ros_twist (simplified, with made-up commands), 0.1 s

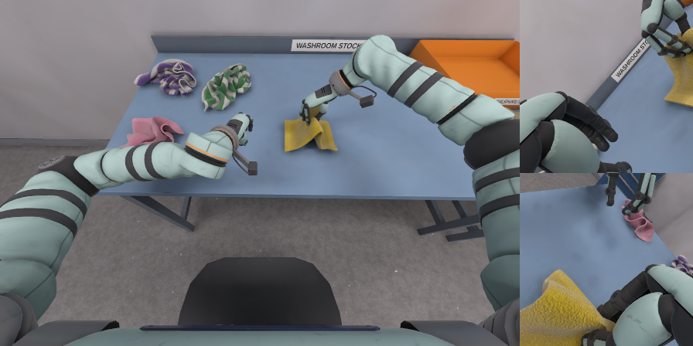R 584 -154 877, 0 0 -100, 1 100 0, 5, tips 13 23 104, 18 40 105, 3 41 106. L 504 36 905, 41 -12 -91, -87 24 -42, 23, tips 13 -21 104, 18 -57 105, 3 -56 105. Base. Head 0 49. Camera 179 0 1273, 48 0 -88, 0 -100 0

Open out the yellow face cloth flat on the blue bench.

right_twist: {linear: {x: 0.001, y: -0.001, z: 0.026}, angular: {x: 0.00, y: 0.00, z: 0.00}}
right_gripper: {position: 0.000}
right_thumb: {thumb_x: 0.000, thumb_y: 0.000, thumb_z: 0.000}
right_index: {index_x: 0.000, index_y: 0.000, index_z: 0.000}
right_middle: {middle_x: 0.000, middle_y: 0.000, middle_z: 0.000}
left_twist: {linear: {x: 0.000, y: 0.000, z: 0.000}, angular: {x: 0.00, y: 0.00, z: 0.00}}
left_gripper: {position: 0.023}
left_thumb: {thumb_x: 0.000, thumb_y: 0.000, thumb_z: 0.000}
left_index: {index_x: 0.000, index_y: 0.000, index_z: 0.000}
left_middle: {middle_x: 0.000, middle_y: 0.000, middle_z: 0.000}
cmd_vel: {linear: {x: 0.000, y: 0.000}, angular: {z: 0.00}}
head: {pan: 0.00, tilt: 0.00}
